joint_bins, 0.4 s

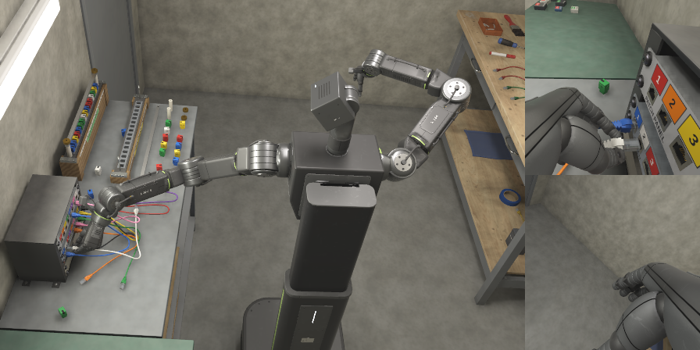R joints 126 44 -113 108 82 -68 65, 545 -159 354, 0 0 -100, 100 0 0, 81, tips 13 -10 103, 18 89 104, 3 90 105, -11 90 102, -24 88 86. L joints 35 43 115 77 -64 -51 86, -68 805 106, 1 70 -72, 97 16 17, 2, tips 8 -30 104, 13 -50 105, 6 -38 52, -9 -36 47, -18 -36 43. Torso joints 813. Base. Camera -1159 343 1588, 70 -7 -71, -2 -100 8

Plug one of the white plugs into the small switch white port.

128 128 128 128 128 128 128 255 128 128 128 128 128 128 128 128 128 128 128 128 128 128 128 125 133 128 117 124 129 135 0 128 128 128 128 128 128 128 128 128 128 128 128 128 128 128 128 128 128 128
